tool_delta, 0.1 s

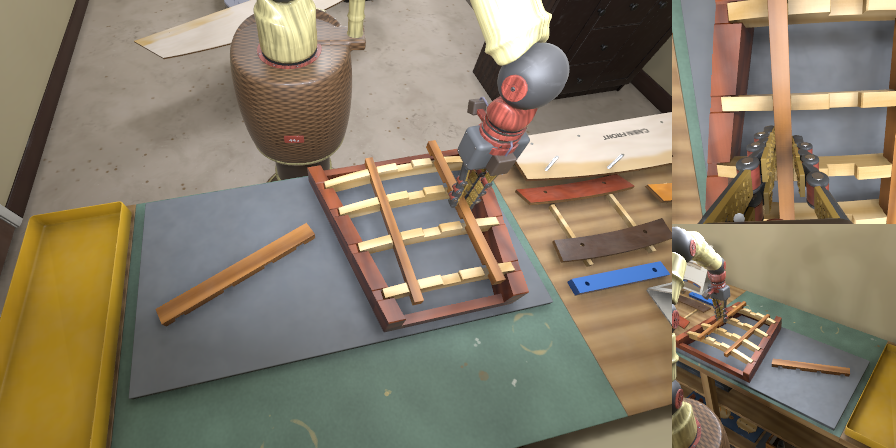R 263 559 392, -1 100 -1, -98 -1 -22, 17. Base. Camera 684, 1 86 51, 100 -1 0

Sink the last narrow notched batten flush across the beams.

R500499506499500500491 B500500500
